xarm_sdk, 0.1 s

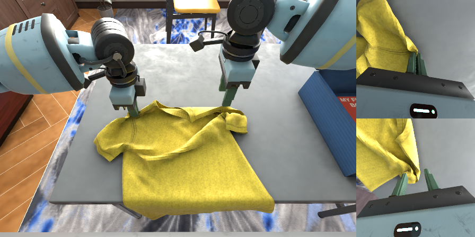R 530 -122 86, 0 0 -100, 100 0 0, 44. L 525 126 22, 0 1 -100, 100 0 0, 3. Base. Head 0 54. Camera 217 0 416, 58 0 -81, 0 -100 0
right.set_servo_cartesian([530.3, -122.5, 86.1, -179.8, 0.3, 90.3])
right.set_gripper_position(337)
left.set_servo_cartesian([525.3, 125.8, 22.3, -179.8, -0.5, 90.2])
left.set_gripper_position(21)
base.move(0.0, 0.0, 0.0)
head.move(-0.1, 54.4)

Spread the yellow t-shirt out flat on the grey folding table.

right.set_servo_cartesian([532.5, -120.5, 85.1, -178.8, 0.3, 91.3])
left.set_servo_cartesian([525.6, 125.8, 22.0, -179.8, -0.5, 90.1])
left.set_gripper_position(40)
base.move(0.1, 0.0, 0.0)
head.move(-0.1, 54.3)
